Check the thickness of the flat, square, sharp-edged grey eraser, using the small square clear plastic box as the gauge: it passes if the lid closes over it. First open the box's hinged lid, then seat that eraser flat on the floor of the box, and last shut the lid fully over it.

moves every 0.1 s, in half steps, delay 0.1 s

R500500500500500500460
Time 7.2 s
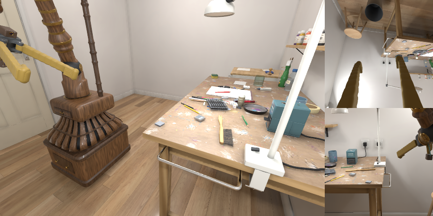C523 R422524363584545469526517595140

R500500500481490507460
R500500500452474517460
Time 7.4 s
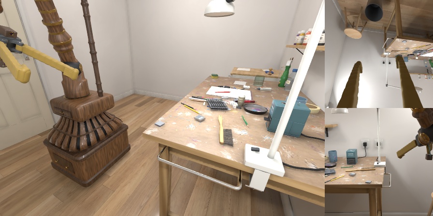C523 R422524363584545469525518595140

R500498500431464525500
R500498500426460527500
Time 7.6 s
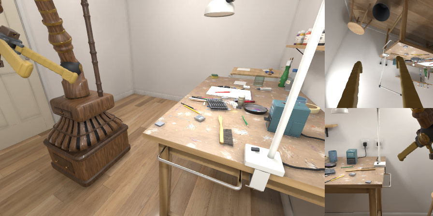C523 R422524363584545469512540591140

R500500500427460528500
R500500500427460528500
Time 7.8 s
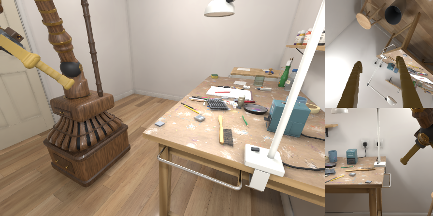C523 R422524363584545469494564577140

R500500500427460528500
R500498500426460527460
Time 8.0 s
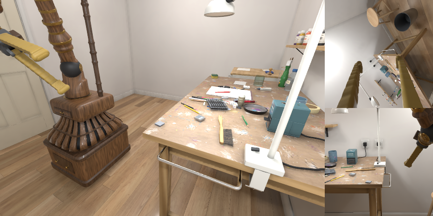C523 R422524363584545469477580555136

R500498500426460527460
R500500500427462528460
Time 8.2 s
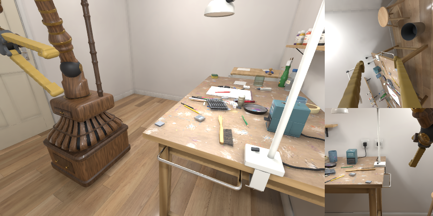C523 R422524363584545469462589526119

R514504504446466521460
R535508510472472513460
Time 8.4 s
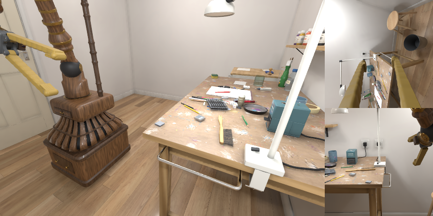C523 R422524363584545469452588498102

R560514517489474510463
R578520523492470512500
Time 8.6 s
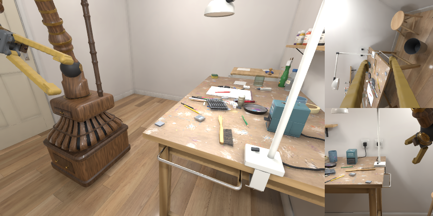C523 R427525365584547474449585486084

R585524526490466511500
R583524530490466511500
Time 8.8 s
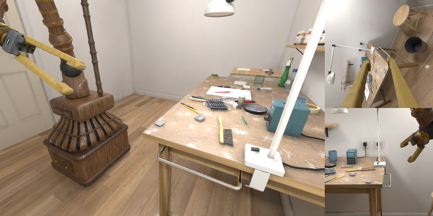C523 R436528367585550482447582477066

R580526531490466511500
R579524530490466513500
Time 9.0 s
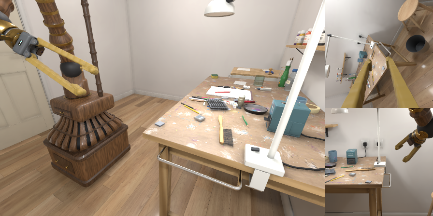C523 R444530370584553491447578468060

R576528531490466513500
R572526534490464511500
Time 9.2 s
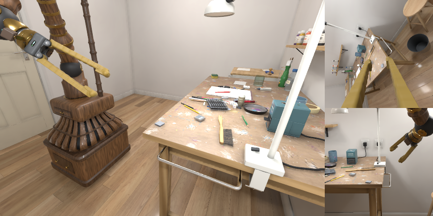C523 R453534374582557499448574458060

R571528533490466511500
R569528532489466510500
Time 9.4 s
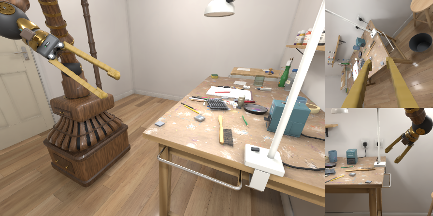C523 R461537377579561507451570449060

R566528533488466512500
R563530532488466512500
